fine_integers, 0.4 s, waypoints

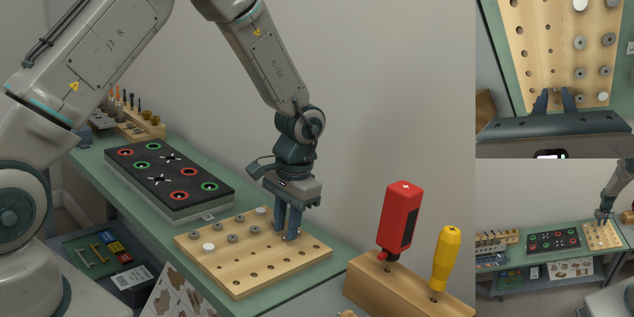R 549 -115 42, 0 0 -100, 23 97 0, 26. Base. Camera -146 -526 552, 72 56 -42, 63 -77 6
54934,-11507,4209,-3681,-31162,-44,2618,0,0,0

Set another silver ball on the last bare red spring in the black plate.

54916,-11513,3132,-3674,-31188,-105,2618,6,0,6
